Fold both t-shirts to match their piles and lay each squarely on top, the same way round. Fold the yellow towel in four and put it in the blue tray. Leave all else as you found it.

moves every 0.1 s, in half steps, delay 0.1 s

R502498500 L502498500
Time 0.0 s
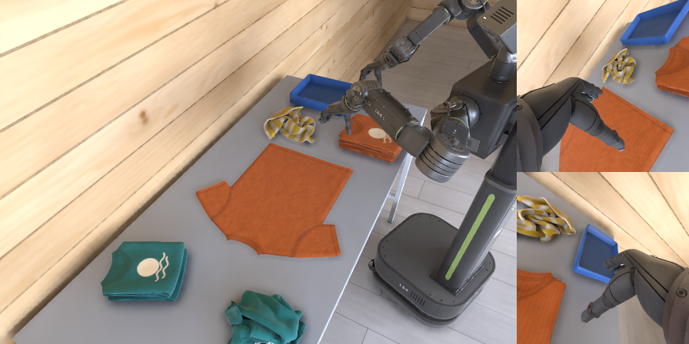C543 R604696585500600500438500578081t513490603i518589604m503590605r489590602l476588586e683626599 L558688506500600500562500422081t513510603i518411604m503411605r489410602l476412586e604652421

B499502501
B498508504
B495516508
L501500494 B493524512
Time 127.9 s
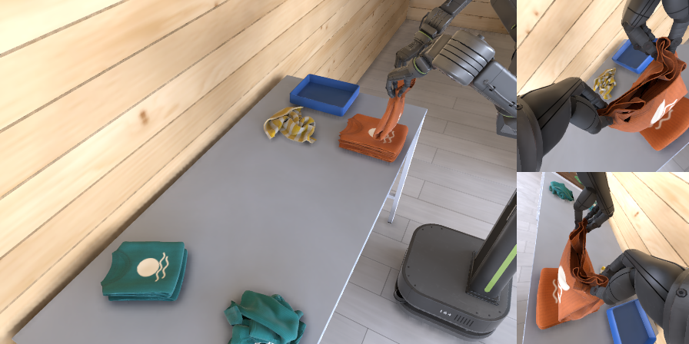C543 R624672555497600493406495467001t516525604i518540605m503538605r489539602l477540592e705609610 L609671526499600503576502435001t511475604i518462604m503462605r490462602l477460592e608598442

R538526478494498490500 L541524475494498490500
R529530482494498490500 L533528481494498490500
R520530486495498491500 L524530486495498491500
R513532490496498493500 L516534491496498493500
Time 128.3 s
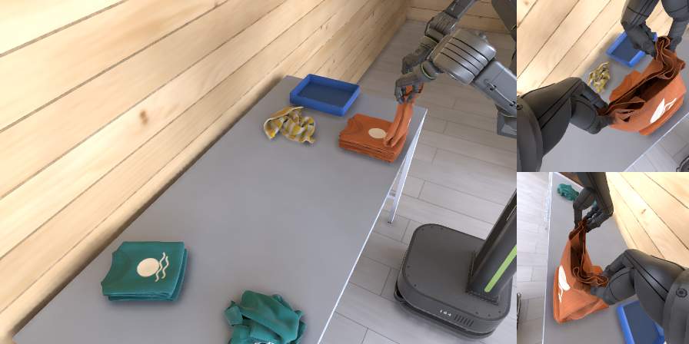C543 R630675552502599490406499466001t516525604i518540605m503538605r489539602l477540592e706610610 L615675522504600499577496436001t511475604i518462604m503462605r490462602l477460592e608598443

R510532494497498495500 L510534494497500495500
R507524496 L507524496
hold
L503504496
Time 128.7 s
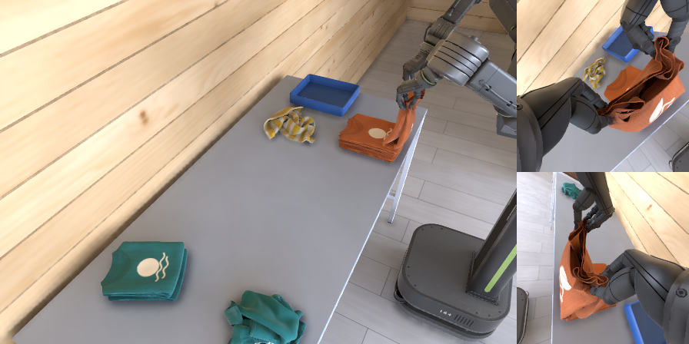C543 R632681551506599488406501465001t516525604i518540605m503538605r489539602l477540592e705613611 L617680521508600497577492436001t511475604i518462604m503462605r490462602l477460592e606600445

hold
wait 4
L499500498
hold
hold
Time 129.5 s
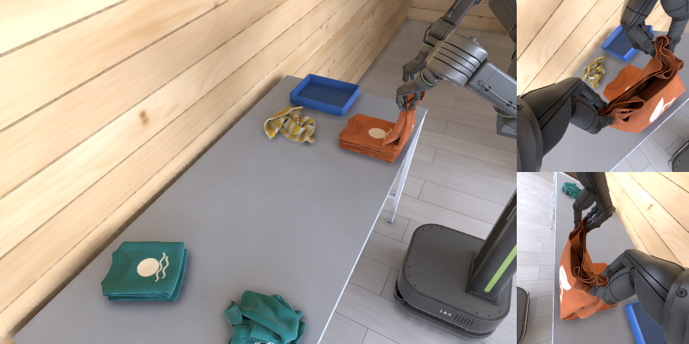C543 R632681551506599488406501465001t516525604i518540605m503538605r489539602l477540592e705613611 L617681521508600497577492436001t511475604i518462604m503462605r490462602l477460592e606601445

hold
L502498499
hold
R495504503 L495502503
R486508508499500498500 L486508508499500498500
R479514512 L479516512
R473518513 L474520515498500497500e493510516
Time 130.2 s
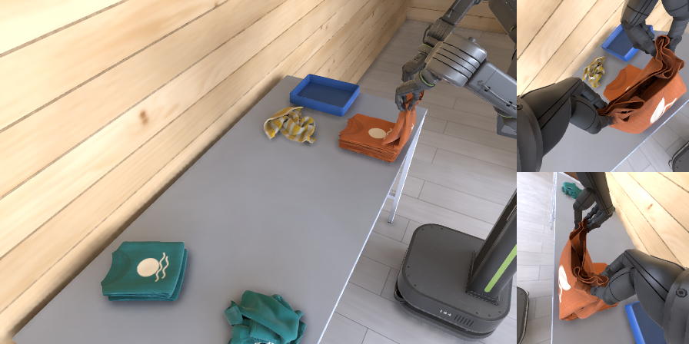C543 R631682551506599488406502465001t516525604i518540605m503538605r489539602l477540592e704613611 L616682522508600497577492436001t511475604i518462604m503462605r490462602l477460592e606601445

R470522517499500498500 L472522516
R470524517e476510498 L469522515499500498500
R470526517498500497500 L468524516499500498500
R469526518 L466526517498500497500
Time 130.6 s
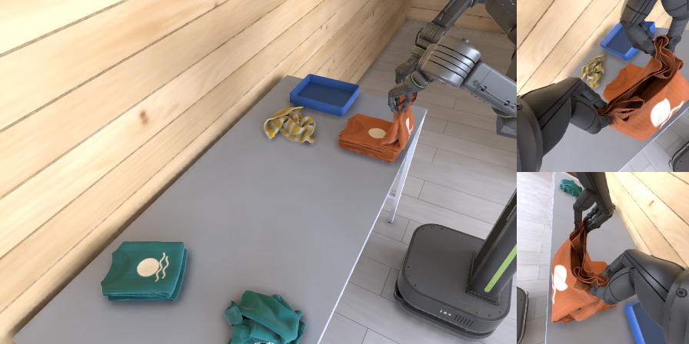C543 R627685554508599487406503465001t516525604i518540605m503538605r489539602l477540592e701616611 L612685524510599496576490436001t511475604i518462604m503462605r490462602l477460592e604603447

R467528519498500497500 L465530520e479534516
R465530520498502497500 L465532520498500497500e476546514
R465532520498502497500 L465532520498500497500e476548514
R465534520498502497500 L465534520498500497500
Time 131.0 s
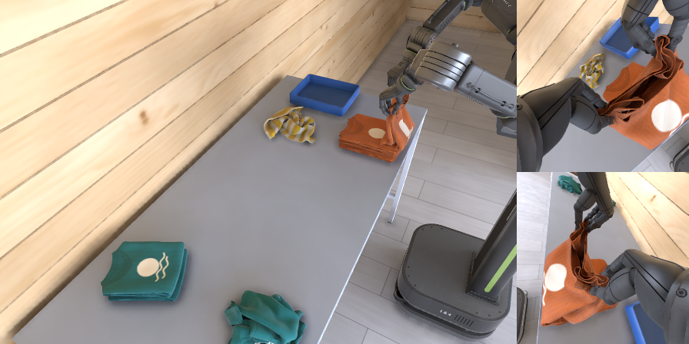C543 R621690557510598486406504465001t516525604i518540605m503538605r489539602l477540592e696618611 L606690528512599495576487436001t511475604i518462604m503462605r490462602l477460592e602608450

R465536520498500497500 L465534520498500497500
R465536520498500497500 L465536520498500497500
R467538519498502497500 L465538520498500497500
R467538519498502497500 L467538519498500497500
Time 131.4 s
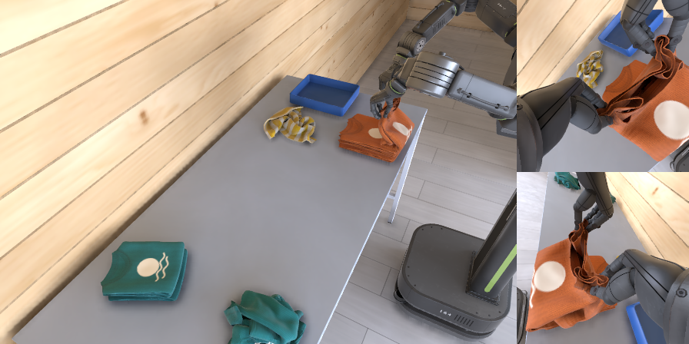C543 R615696560512598484406506466001t516525604i518540605m503538605r489539602l477540592e691623611 L600696531514599493576484437001t511475604i518462604m503462605r490462602l477460592e599614452

R469540518498502497500 L466538517498500497500e484552516
R469540518497500495500 L468540516498502497500
R470540517497500495500 L468540516497502495500
R470540517497500495500 L469540515499502494500
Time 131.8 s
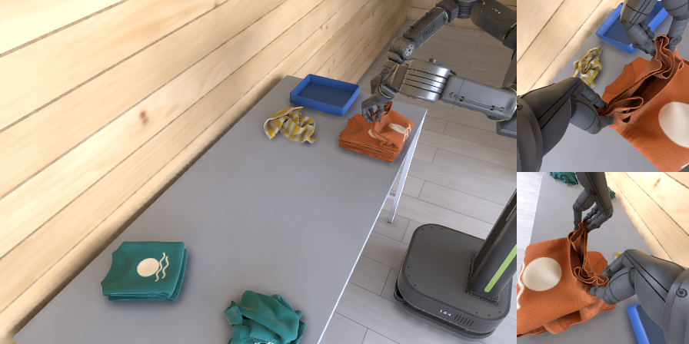C543 R610702563515597482406508466001t516525604i518540605m503538605r489539602l477540592e687629610 L595702534517598491575481437001t511475604i518462604m503462605r490462602l477460592e596621455

R472540516497502495500 L472540516499500494500
R474538515497502495500e470534487 L472540516497500495500
R476538514497502495500 L474538515497500495500
R476536514497502495500 L474536515497500495500
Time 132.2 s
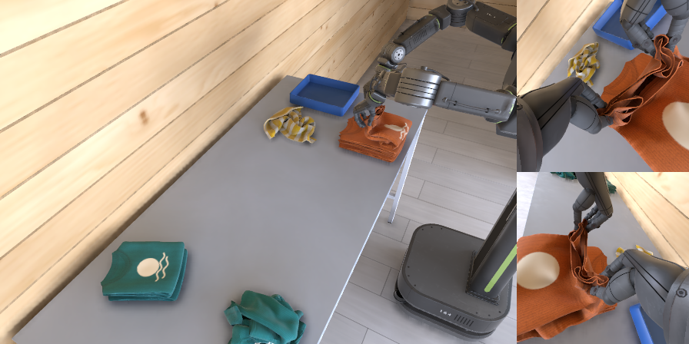C543 R605709566518596480407511466001t516525604i518540605m503538605r489539602l477540592e683636609 L590709537520597490574478436001t511475604i518462604m503462605r490462602l477460592e595626458

R477534513 L476534514497500495500
R477532513497502495500 L477532513497502495500
R481530511 L479530512497502495500
R483530510497500495500 L481528511
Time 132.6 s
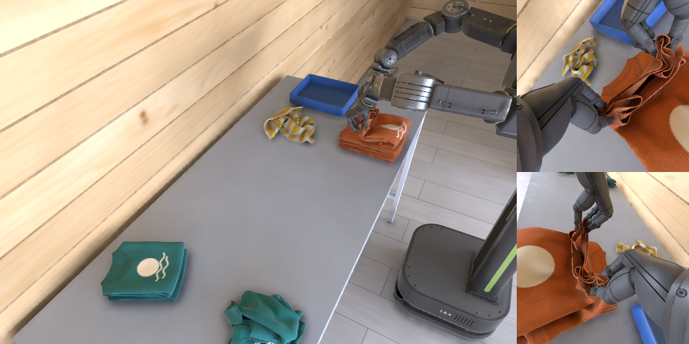C543 R601715569521595479407513467001t516525604i518540605m503537605r489539602l477540592e679641607 L585715539524596487573474437001t511475604i518462604m503462605r490462602l477460592e595631462

R488520507 L488520507499500498500
hold
hold
R502500499 L502500499
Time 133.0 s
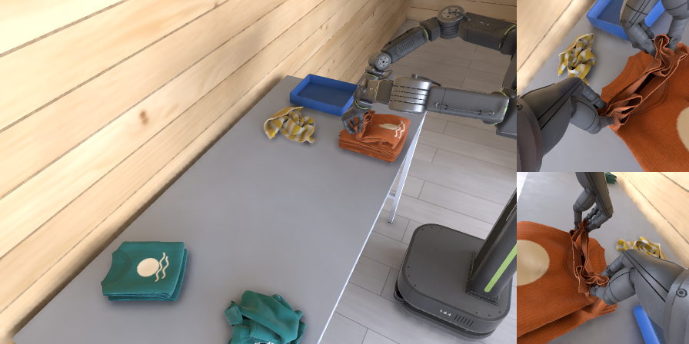C543 R598719570523595477407515467001t516525604i518540605m503537605r489539602l477540592e676645605 L583719541526596486572472437000t511475604i518462604m503462605r490462602l477460592e594635464

hold
hold
R497500504498500497500 L496500500498500497500
R495502507496500493500 L492502502496500493500
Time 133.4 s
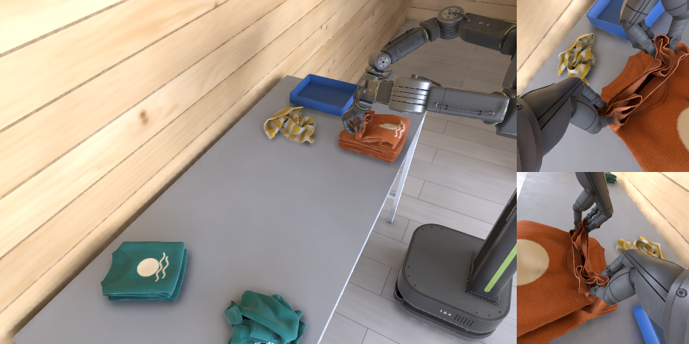C543 R598719570523595477407515467001t516525604i518540605m503537605r489539602l477540592e676646605 L583719541525596486572472437000t511475604i518462604m503462605r490462602l477460592e594635465

R492504509494500490500 L489504504494500490500e502512520
R491508512493500488500 L487506505493500488500
R492508509492502486500 L486508503492500486500
R492508509492502486500 L486508503492502486500
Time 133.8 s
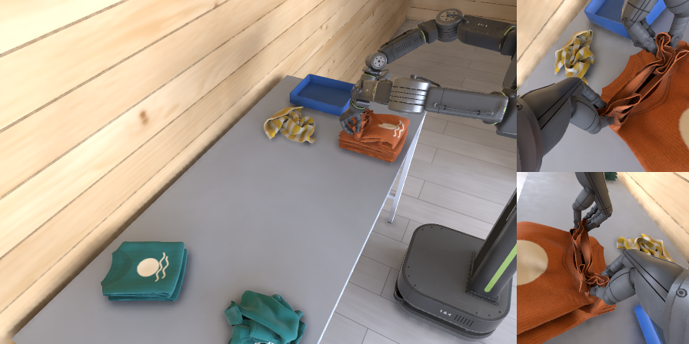C543 R597720571528593475408518466001t516525604i518540605m503537605r489539602l477540592e674648604 L581719542530594484570467437000t511475604i518462604m503462605r490462602l477460592e595636467

R493508508492502486500 L488508502492502486500
R496506509492502486500 L490506503492502486500
R499506507493502488500 L492506502493502488500
R501504506494502490500 L494504501494502490500
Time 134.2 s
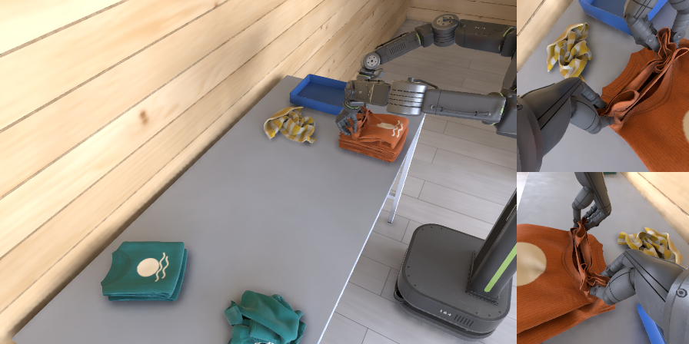C543 R596721573535589470409524466001t516525604i518540605m503537605r489539602l477540592e671651601 L579721542537590479567458439000t511475604i518462604m503462605r490462602l477460592e595640469

L497502499496502493500
hold
hold
hold
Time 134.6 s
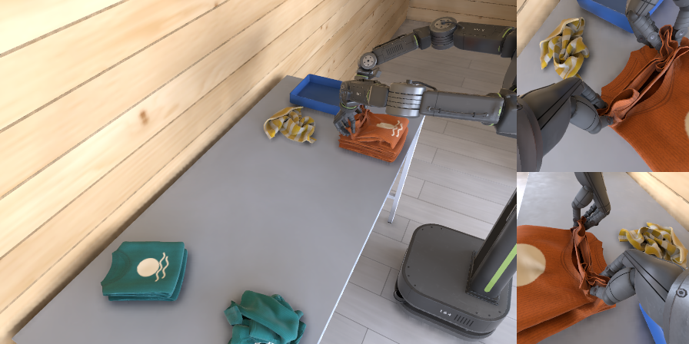C543 R596722574538586467410527466001t516525604i518540605m503537605r489539602l477540592e670653599 L578722543542588476564453439000t511475604i518462604m503462605r490462602l477460592e595643471

hold
R505484497 L505484497
R510470494503500501500 L509470492501500502500
R514456492 L515456489502500503500
R517450490502498503500 L518450487
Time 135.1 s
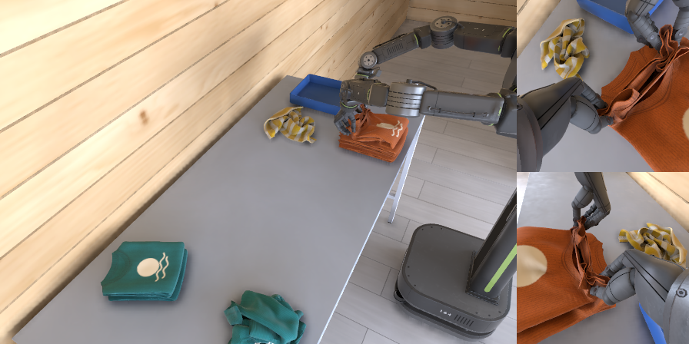C543 R596720574539586467410528467001t516525604i518540605m503537605r489539602l477540592e670652600 L579720542542588476564453439000t511475604i518462604m503462605r490462602l477460592e595642471

R521446488502498503500e520460519 L521444488502500503500e500456479
R523442487503498505500e521458520 L522442486502500503500
R524440486 L524442486503500505500
R529440486503500505500 L527440483
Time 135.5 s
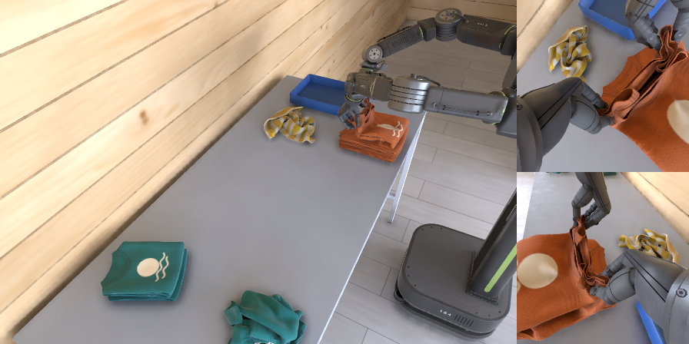C543 R599712572537588469410526466001t516525604i518540605m503537605r489539602l477540592e674645603 L581712541540589478565456439000t511475604i518462604m503462605r490462602l477460592e595635467

R530438483 L529440482503498505500
R531438482503500505500e528458517 L532438480
R532436480503498505500e528454514 L534438479503498505500
R537436479503498505500e530452513 L537438477503500505500
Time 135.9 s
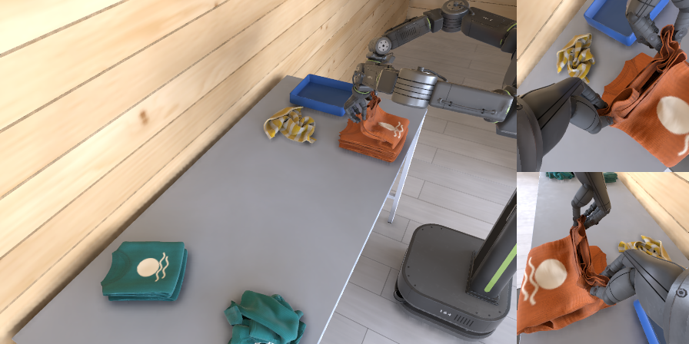C543 R603703570534589470409524467001t516525604i518540605m503537605r489539602l477540592e679639607 L585702538537591479567459438000t511475604i518462604m503462605r490462602l477460592e595627462

R540436477503498505500 L539436476503500505500
R542436476503498505500 L543438474503500505500
R545438475503498505500 L546438472503498505500
R547440474503498505500 L548442471503498505500
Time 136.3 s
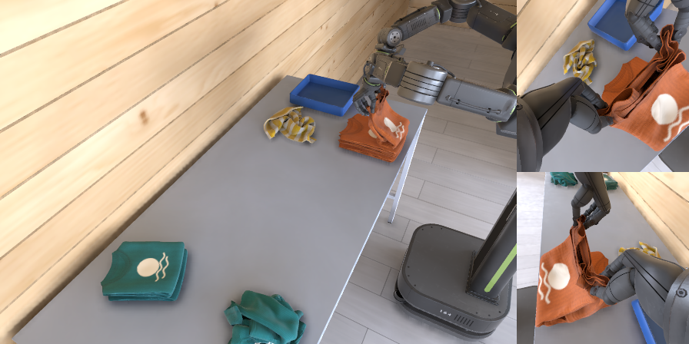C543 R608693566532591472408522467001t516525604i518540605m503537605r489539602l477540592e685631609 L591693535534592481569462438000t511475604i518462604m503462605r490462602l477460592e596620456

R551444472503498505500 L550446470503498505500
R551450469503498505500 L551452469503500505500e515464466
R551456469505498504500e537466504 L553458468505500504500e515466466
R553462468503498505500e537468504 L555464467503498505500
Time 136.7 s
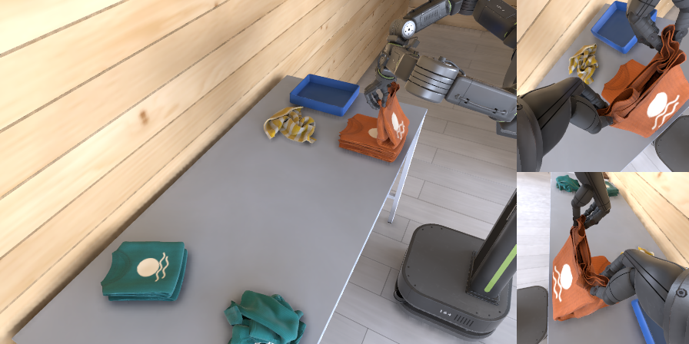C543 R615684562529592474408519466001t516525604i518540605m503537605r489539602l477540592e692625611 L599684530531594484571466438000t511475604i518462604m503462605r490462602l477460592e599614449

R557466466503498505500 L558468465
R558470465502498503500 L558470465502498503500
R559474467504498503500 L558474465502498503500
R558478468504498503500 L557478466
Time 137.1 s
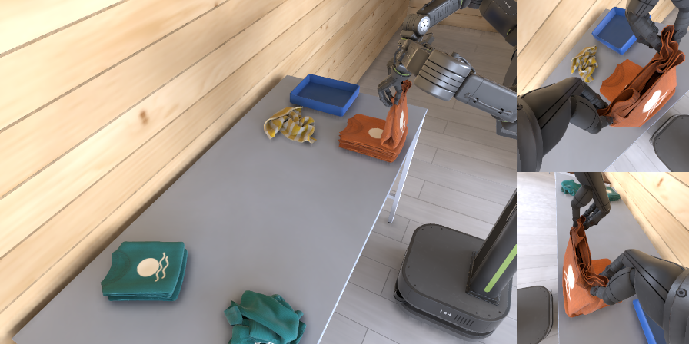C543 R624679557526594477408517466001t516525604i518540605m503537605r489539602l477540592e698620612 L607679525528595486572469438000t511475604i518462604m503462605r490462602l477460592e601609444

R551484469502496503500 L551486469502500503500
R546492472502498503500 L545492470
R540506477501498502500e517492502 L539506476501500502500
R533518481 L532518480
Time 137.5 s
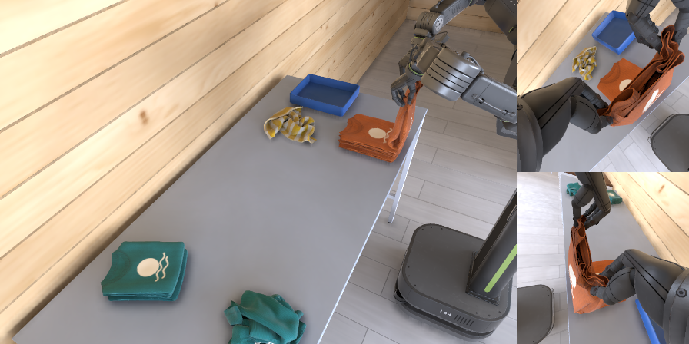C543 R632676552524595478408516465001t516525604i518540605m503537605r489539602l477540592e703618613 L616676520526596487573472438000t511475604i518462604m503461605r490462602l477460592e603607440

R523518487 L522518486
hold
hold
hold
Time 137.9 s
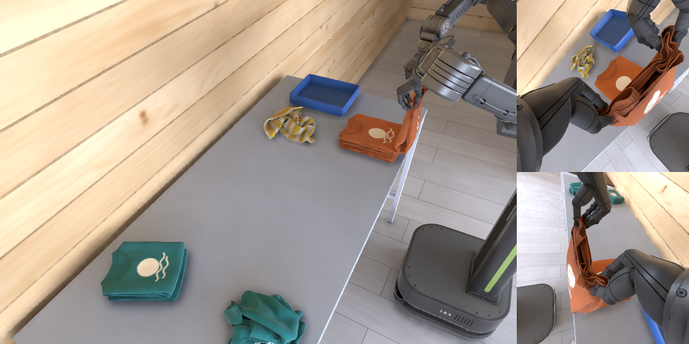C543 R636679550524595479408516465001t516525604i518540605m503537605r489539602l477540592e705617613 L620678518526596488573472438000t511475604i518462604m503462605r490462602l477460592e603607439

L503500498
hold
hold
hold
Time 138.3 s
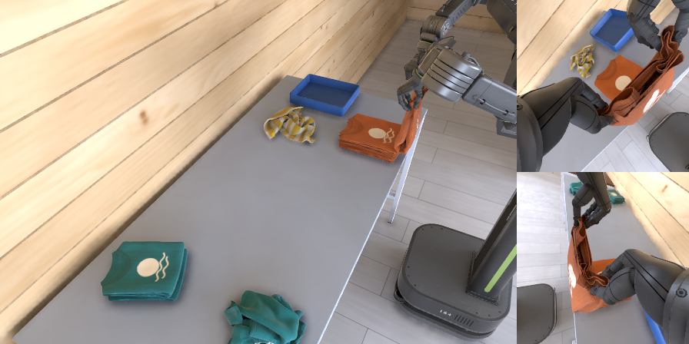C543 R636679550524595479408516465001t516525604i518540605m503537605r489539602l477540592e705617613 L620679518526596487573472438000t511475604i518462604m503462605r490462602l477460592e603607439

hold
hold
R502500499 L501500497
R495506503 L494508501
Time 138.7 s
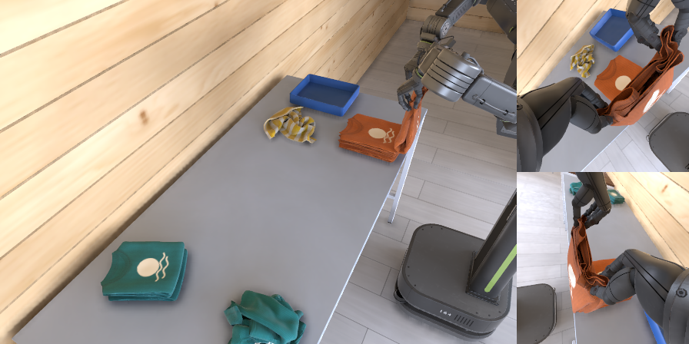C543 R636679550524595479408516465001t516525604i518540605m503537605r489539602l477540592e705617613 L620679518526596487573472438000t511475604i518462604m503462605r490462602l477460592e603607440

R488514507 L487516505e496506509
R479518512 L479518512e493508513
R473516517499500498500 L470514517499500498500e492508511
R466512521498500497500 L464510522e491512517
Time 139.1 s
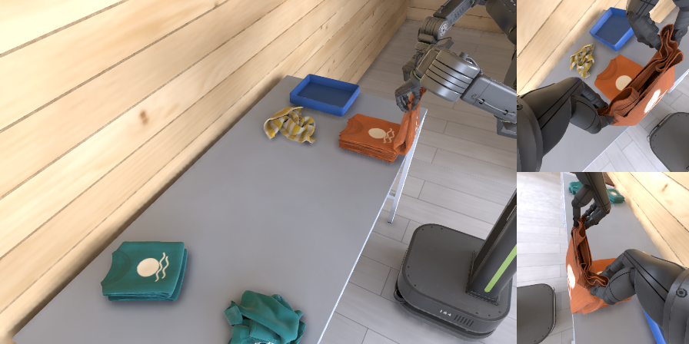C543 R634680551524595478408516465001t516525604i518540605m503537605r489539602l477540592e703618613 L618681519526596487573471438000t511475604i518462604m503462605r490462602l477460592e602608441

R461508524 L458508524498502497500e491514517
R456508525498502497500 L456508525498502497500
R455510525498502497500 L453510526498502497500
R456514527498502497500 L453514526498500497500
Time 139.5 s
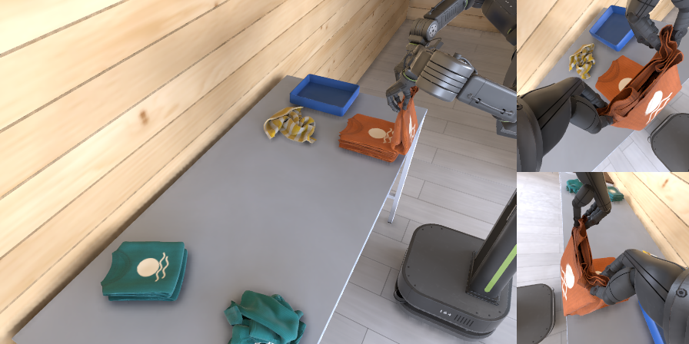C543 R628682555526594477408517465001t516525604i518540605m503537605r489539602l477540592e699620613 L612682523528595486572469438000t511475604i518462604m503462605r490462602l477460592e601610443

R456518527498500497500 L451518527498500497500
R454522528497500495500 L453522526497500495500
R456528527497500495500 L453526526497502495500
R456532527497502495500e459524489 L453530526497502495500
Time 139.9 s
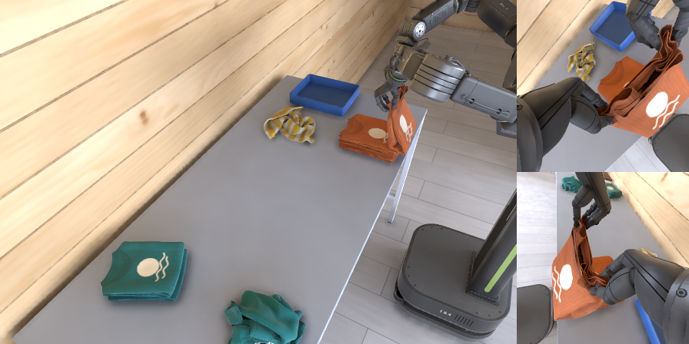C543 R621685559529593476408519465001t516525604i518540605m503537605r489539602l477540592e694624612 L604685527531594484571466438000t511475604i518462604m503462605r490462602l477460592e599613447

R457534526497502495500 L455534525499502494500
R459536525497502495500 L456536525499500494500e490528535
R461536524497502495500 L458536524497500495500
R462538522497502495500 L460540523497500495500
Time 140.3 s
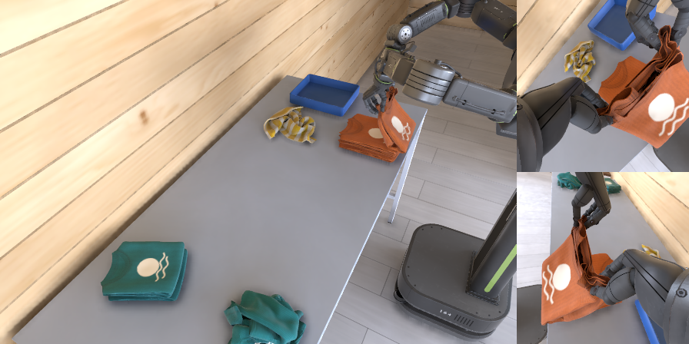C543 R613691563532591473409522465001t516525604i518540605m503537605r489539602l477540592e688628610 L597690532534592482569463438000t511475604i518462604m503462605r490462602l477460592e597618452

R463542523499500494500 L463542523497502495500
R466546521499500494500 L463544521497502495500
R467546519497500495500 L465546520497502495500
R470546517497502495500 L469546518497500495500
